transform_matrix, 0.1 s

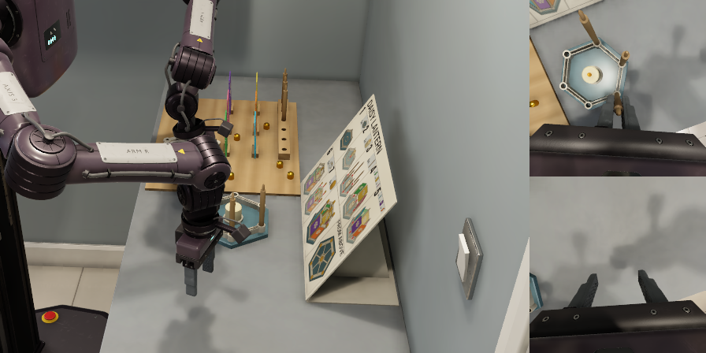R 481 -232 95, -1 0 -100, -19 -98 0, 64. L 427 21 125, 25 -6 -97, -27 -96 0, 11. Base. Camera 768 -1345 1123, -12 82 -57, 98 18 4
right matrix: 0.981 -0.194 -0.007 0.481 -0.194 -0.981 0.003 -0.232 -0.008 -0.002 -1.000 0.095; gripper: 0.064
left matrix: 0.931 -0.271 0.245 0.427 -0.263 -0.963 -0.064 0.021 0.254 -0.005 -0.967 0.125; gripper: 0.011
base: 0.000 0.000 0.000

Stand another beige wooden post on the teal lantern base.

right matrix: 0.981 -0.194 -0.007 0.481 -0.194 -0.981 0.004 -0.232 -0.008 -0.002 -1.000 0.095
left matrix: 0.931 -0.271 0.246 0.427 -0.263 -0.963 -0.064 0.021 0.254 -0.005 -0.967 0.123; gripper: 0.000
